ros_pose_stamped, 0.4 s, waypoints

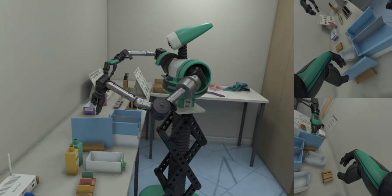R 433 -340 368, 29 18 -94, 78 52 35, 25, tips 14 27 124, 23 67 125, 6 67 125, -10 40 66, -21 39 60. L 543 92 242, 26 4 -97, 13 99 7, 32, tips 15 -24 125, 23 -70 125, 7 -70 125, -10 -41 66, -22 -39 59. Base. Camera 627 1395 719, -26 -92 -29, -96 26 4
right_pose: {position: {x: 0.4325, y: -0.3397, z: 0.3676}, orientation: {x: 0.464, y: 0.868, z: 0.153, w: 0.087}}
right_gripper: {position: 0.0254}
right_thumb: {thumb_x: 0.0144, thumb_y: 0.0266, thumb_z: 0.1244}
right_index: {index_x: 0.0234, index_y: 0.0669, index_z: 0.1252}
right_middle: {middle_x: 0.0059, middle_y: 0.0672, middle_z: 0.1249}
right_ring: {ring_x: -0.0098, ring_y: 0.0398, ring_z: 0.0658}
right_little: {little_x: -0.0210, little_y: 0.0393, little_z: 0.0596}
left_pose: {position: {x: 0.5434, y: 0.0916, z: 0.2418}, orientation: {x: 0.070, y: 0.989, z: 0.027, w: 0.129}}
left_gripper: {position: 0.0317}
left_thumb: {thumb_x: 0.0151, thumb_y: -0.0235, thumb_z: 0.1246}
left_index: {index_x: 0.0235, index_y: -0.0704, index_z: 0.1252}
left_middle: {middle_x: 0.0068, middle_y: -0.0701, middle_z: 0.1252}
left_ring: {ring_x: -0.0098, ring_y: -0.0406, ring_z: 0.0659}
left_little: {little_x: -0.0215, little_y: -0.0390, little_z: 0.0593}
base: {forward: 0.0000, left: 0.0000, turn_left: 0.000}

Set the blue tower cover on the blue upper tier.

right_thumb: {thumb_x: 0.0146, thumb_y: 0.0266, thumb_z: 0.1244}
right_middle: {middle_x: 0.0059, middle_y: 0.0673, middle_z: 0.1249}
right_ring: {ring_x: -0.0099, ring_y: 0.0399, ring_z: 0.0652}
right_little: {little_x: -0.0207, little_y: 0.0393, little_z: 0.0598}
left_pose: {position: {x: 0.5434, y: 0.0823, z: 0.1815}, orientation: {x: 0.079, y: 0.988, z: 0.026, w: 0.129}}
left_gripper: {position: 0.0322}
left_thumb: {thumb_x: 0.0153, thumb_y: -0.0230, thumb_z: 0.1238}
left_middle: {middle_x: 0.0067, middle_y: -0.0702, middle_z: 0.1252}
left_ring: {ring_x: -0.0098, ring_y: -0.0407, ring_z: 0.0660}
left_little: {little_x: -0.0213, little_y: -0.0389, little_z: 0.0593}
